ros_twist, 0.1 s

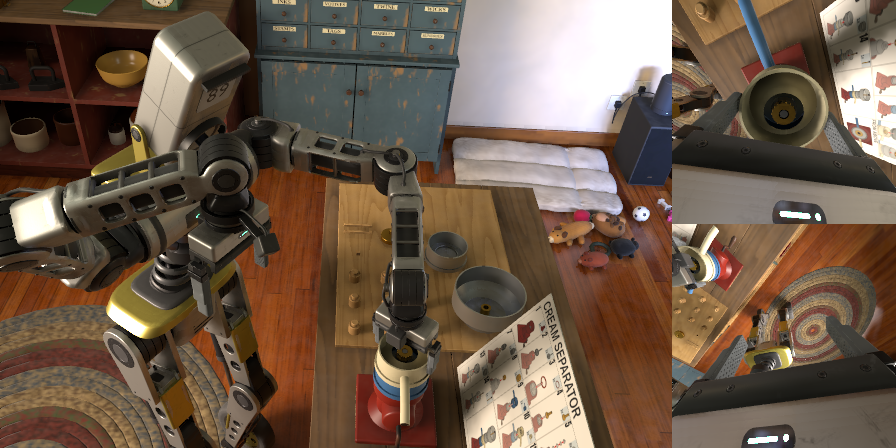R 354 -192 1330, 0 0 -100, 0 -100 0, 110. L 509 103 985, 0 14 -99, 100 -3 0, 110. Base. Camera 840 -676 2036, -41 63 -66, 82 57 4

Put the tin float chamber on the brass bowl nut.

right_twist: {linear: {x: 0.000, y: 0.000, z: 0.000}, angular: {x: 0.00, y: 0.00, z: 0.00}}
right_gripper: {position: 0.110}
left_twist: {linear: {x: 0.000, y: 0.000, z: 0.046}, angular: {x: 0.00, y: 0.00, z: 0.00}}
left_gripper: {position: 0.110}
cmd_vel: {linear: {x: 0.000, y: 0.000}, angular: {z: 0.00}}
